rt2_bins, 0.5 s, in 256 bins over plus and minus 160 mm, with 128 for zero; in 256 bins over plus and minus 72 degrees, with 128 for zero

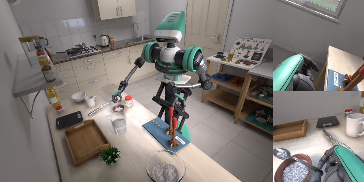R 423 -335 43, 42 60 -68, 83 -56 3, 1, tips 18 34 106, 19 56 108, 7 44 67, -10 41 59, -22 41 54. L 296 240 141, 79 22 -57, 27 -96 -1, 38, tips 15 -10 124, 15 -83 125, 6 -43 74, -10 -40 66, -21 -39 60. Base. Camera 1156 683 855, -61 -62 -49, -67 73 -8

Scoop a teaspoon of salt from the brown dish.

0 122 119 144 93 149 124 254 128 128 128 128 128 128 128 128 128 128 128 128 128 128 128 128 128 128 128 128 128 155 128 128 128 128 128 128 128 128 128 128 128 128 128 128 128 128 128 128
